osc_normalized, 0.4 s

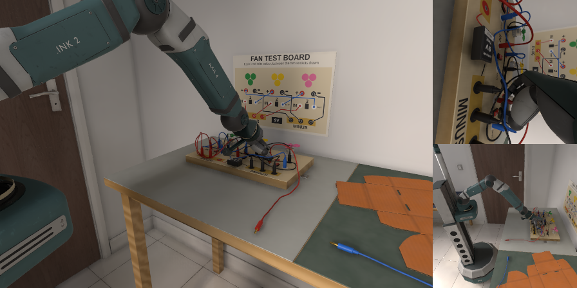R 701 -330 42, 17 -63 -76, 96 26 0, 0, tips 15 38 106, 18 57 109, 6 45 63. Base. Camera -124 -415 364, 90 30 -31, 31 -95 -3

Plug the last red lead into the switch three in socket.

[-0.006, 0.002, -0.059, 0.071, 0.020, -0.039, 1.00, 0.000, 0.000, 0.000, 0.000, 0.000, 0.000, 0.000, 0.000, 0.000, 0.000, 0.000, 0.000]
